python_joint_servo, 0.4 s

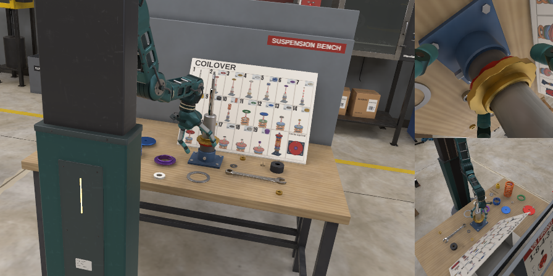R joints 20 15 73 7 -95 38, 469 -176 86, 27 -42 -87, 45 -74 50, 112, tips 0 -64 153, 56 32 153, -56 32 153. Torso joints 773. Base. Camera -967 -430 692, 92 15 -37, 19 -98 9
arm.servo_j([0.350, 0.262, 1.267, 0.114, -1.662, 0.668])
arm.gripper.move(0.112)
arm.move_thumb(0.000, -0.064, 0.153)
arm.move_index(0.056, 0.032, 0.153)
arm.move_middle(-0.056, 0.032, 0.153)
torso.move(0.773)
base.move(0.000, 0.000, 0.000)

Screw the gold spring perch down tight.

arm.servo_j([0.513, 0.233, 1.308, -0.056, -1.707, -0.323])
arm.gripper.move(0.113)
arm.move_middle(-0.057, 0.032, 0.153)
